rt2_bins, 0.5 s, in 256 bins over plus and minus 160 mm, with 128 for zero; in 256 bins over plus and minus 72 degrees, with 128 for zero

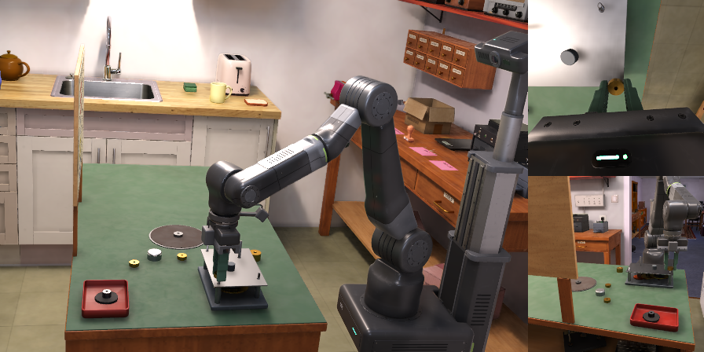R 550 145 93, 0 0 -100, -18 98 0, 24. Base. Camera 733 1509 798, -18 -93 -32, -98 15 10

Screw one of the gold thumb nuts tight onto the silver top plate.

0 128 128 119 128 128 128 233 128 128 128
